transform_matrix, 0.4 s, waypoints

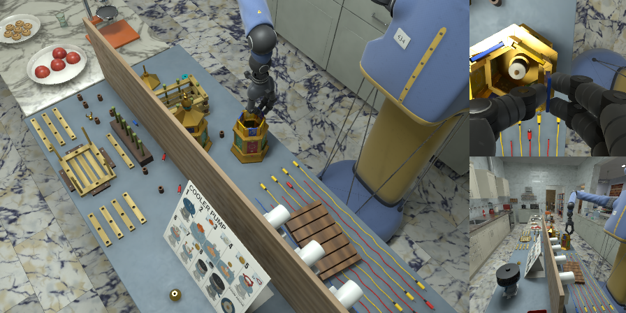R 559 -266 1031, -9 -2 -100, -99 -5 9, 0, tips 0 -11 176, 15 11 178, -15 11 178. Base. Camera 1185 537 2202, -30 -47 -83, -85 53 0
matrix: 0.056 -0.995 -0.087 0.559 -0.998 -0.054 -0.023 -0.266 0.018 0.088 -0.996 1.031; gripper: 0.000; thumb: 0.000 -0.011 0.176; index: 0.015 0.011 0.178; middle: -0.015 0.011 0.178
base: 0.000 0.000 0.000

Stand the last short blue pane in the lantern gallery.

matrix: 0.056 -0.995 -0.085 0.558 -0.998 -0.054 -0.021 -0.266 0.017 0.086 -0.996 1.017; gripper: 0.004; thumb: 0.000 -0.014 0.177; index: 0.015 0.014 0.178; middle: -0.015 0.014 0.178
